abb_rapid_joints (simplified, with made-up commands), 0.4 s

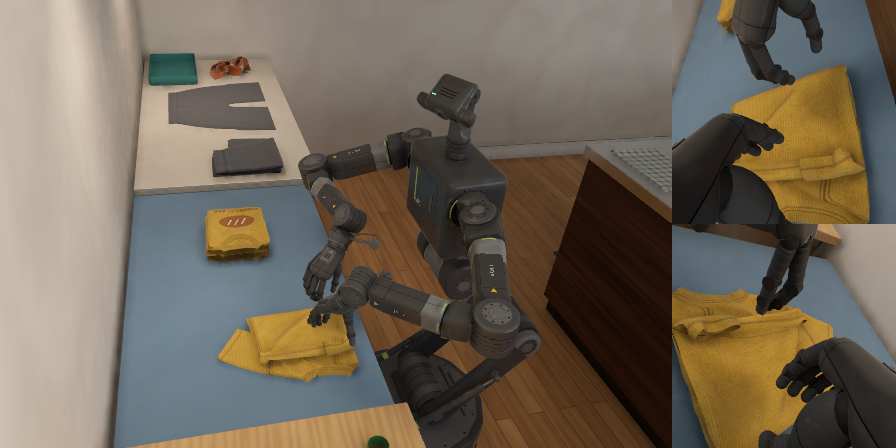R joints 75 14 -89 114 40 -77 65, 379 94 97, 0 0 -100, 80 60 -1, 43, tips 15 18 125, 21 76 125, 4 76 125, -13 76 122, -28 79 109. L joints 70 72 -74 116 93 -61 -24, 391 259 114, -6 11 -99, -43 90 13, 96, tips 15 12 123, 21 -105 125, 4 -106 125, -13 -107 122, -28 -104 102. Torso joints 276. Base. Camera 720 1297 1153, -24 -80 -55, -97 24 6
T_ROB_R: MoveAbsJ [75.1,14.0,-88.5,113.9,40.0,-77.4,64.5], v10, fine, tool0;
T_ROB_R: g_MoveTo 43.1;
T_ROB_R: Set_thumb [15.2,17.6,124.5];
T_ROB_R: Set_index [20.7,75.7,125.4];
T_ROB_R: Set_middle [4.0,75.8,125.5];
T_ROB_R: Set_ring [-12.5,76.4,121.7];
T_ROB_R: Set_little [-27.6,78.7,109.1];
T_ROB_L: MoveAbsJ [70.3,72.1,-73.8,116.5,93.2,-60.7,-24.1], v10, fine, tool0;
T_ROB_L: g_MoveTo 96.0;
T_ROB_L: Set_thumb [15.0,12.2,123.0];
T_ROB_L: Set_index [21.0,-104.7,124.6];
T_ROB_L: Set_middle [3.9,-106.3,125.2];
T_ROB_L: Set_ring [-12.7,-107.3,121.9];
T_ROB_L: Set_little [-28.3,-104.3,102.2];
Set_torso [276.4];
Set_base [0.0,0.0,0.0];

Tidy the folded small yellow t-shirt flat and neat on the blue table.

T_ROB_R: MoveAbsJ [74.1,14.0,-89.4,111.5,38.9,-74.9,62.9], v40, fine, tool0;
T_ROB_R: g_MoveTo 43.4;
T_ROB_R: Set_thumb [15.0,17.2,124.7];
T_ROB_R: Set_index [20.7,75.3,125.3];
T_ROB_R: Set_middle [4.0,75.6,125.4];
T_ROB_R: Set_ring [-12.0,76.2,121.7];
T_ROB_R: Set_little [-27.6,78.8,109.1];
T_ROB_L: MoveAbsJ [70.6,69.7,-74.2,117.2,94.3,-65.6,-31.3], v50, fine, tool0;
T_ROB_L: Set_thumb [15.2,12.4,122.7];
T_ROB_L: Set_index [21.0,-106.2,124.7];
T_ROB_L: Set_middle [4.0,-106.3,125.2];
T_ROB_L: Set_ring [-12.7,-106.7,121.9];
T_ROB_L: Set_little [-28.3,-104.2,102.7];
